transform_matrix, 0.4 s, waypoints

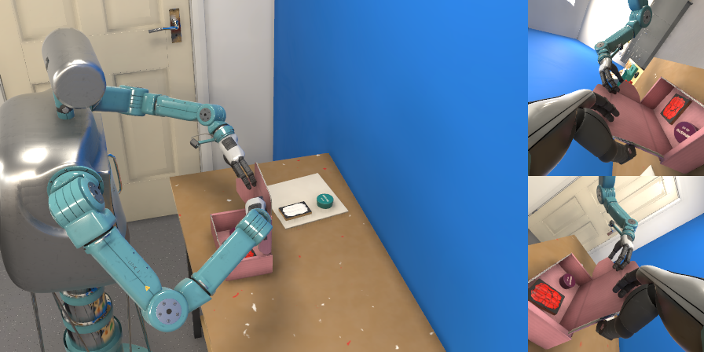R 504 -103 983, 35 31 -88, 10 92 37, 60, tips 17 11 124, 21 85 125, 5 85 125. L 506 96 983, 34 -32 -89, -10 93 -37, 60, tips 17 -11 124, 21 -86 125, 4 -85 125. Base. Camera 146 -1442 2183, 21 77 -60, 97 -26 0
right matrix: -0.932 0.101 0.349 0.504 0.217 0.924 0.313 -0.103 -0.291 0.368 -0.883 0.983; gripper: 0.060; thumb: 0.017 0.011 0.124; index: 0.021 0.085 0.125; middle: 0.005 0.085 0.125
left matrix: -0.935 -0.097 0.341 0.506 -0.211 0.925 -0.315 0.096 -0.286 -0.366 -0.886 0.983; gripper: 0.060; thumb: 0.017 -0.011 0.124; index: 0.021 -0.086 0.125; middle: 0.004 -0.085 0.125
base: 0.000 0.000 0.000

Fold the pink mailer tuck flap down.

right matrix: -0.891 -0.108 0.440 0.510 0.074 0.924 0.376 -0.108 -0.447 0.368 -0.815 1.021; gripper: 0.062; thumb: 0.016 0.009 0.124; middle: 0.004 0.085 0.125
left matrix: -0.892 0.123 0.435 0.512 -0.060 0.922 -0.384 0.100 -0.448 -0.368 -0.815 1.022; gripper: 0.062; thumb: 0.015 -0.009 0.124; index: 0.021 -0.085 0.125; middle: 0.005 -0.086 0.125
